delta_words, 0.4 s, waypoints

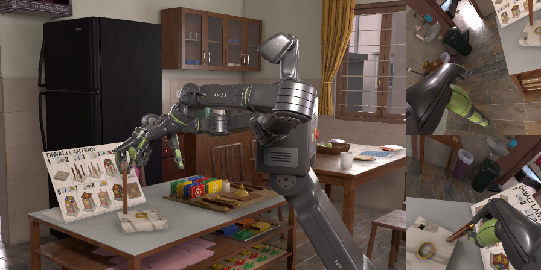R -306 369 1796, -2 99 -11, -96 -5 -29, 4, tips 15 33 124, 16 58 126, 6 45 63, -11 43 56, -22 42 51. L -117 249 1307, 0 100 0, 94 1 -33, 96, tips 15 12 123, 21 -106 124, 4 -106 125, -13 -107 122, -28 -104 102. Base. Camera 574, 0 12 99, 100 -1 0

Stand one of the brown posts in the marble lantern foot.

R down 11 near 1 close 3t501517494i503482493m500500500r500500500l500500500 L tipaway 0
